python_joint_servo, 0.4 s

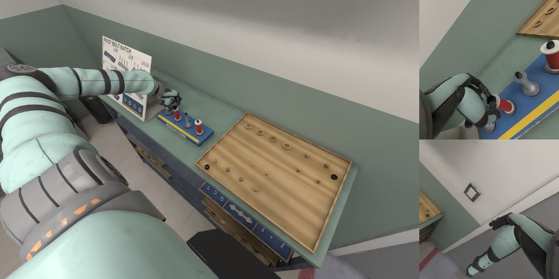R joints 104 99 -51 105 140 -118 75, 406 -351 507, 0 0 -100, 100 0 0, 81, tips 13 -10 103, 18 89 104, 3 90 105. L joints 10 97 -32 89 105 -30 8, 429 569 89, -2 1 -100, -100 -3 2, 6, tips 15 -25 90, 15 -51 91, 6 -36 55. Torso joints 278. Base. Head 40 47. Camera 99 52 580, 45 44 -78, 64 -76 -6
right.servo_j([1.807, 1.724, -0.885, 1.834, 2.442, -2.052, 1.307])
right.gripper.move(0.081)
right.move_thumb(0.013, -0.010, 0.103)
right.move_index(0.018, 0.089, 0.104)
right.move_middle(0.003, 0.090, 0.105)
left.servo_j([0.174, 1.690, -0.563, 1.558, 1.831, -0.532, 0.145])
left.gripper.move(0.006)
left.move_thumb(0.015, -0.025, 0.090)
left.move_index(0.015, -0.051, 0.091)
left.move_middle(0.006, -0.036, 0.055)
torso.move(0.278)
base.move(0.000, 0.000, 0.000)
head.move(0.701, 0.819)

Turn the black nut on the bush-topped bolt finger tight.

right.servo_j([1.800, 1.726, -0.886, 1.837, 2.435, -2.043, 1.301])
left.servo_j([0.304, 1.382, -0.306, 1.121, 2.435, -1.339, -0.877])
left.gripper.move(0.000)
left.move_thumb(0.016, -0.032, 0.087)
left.move_index(0.017, -0.044, 0.088)
left.move_middle(0.006, -0.037, 0.053)
torso.move(0.279)
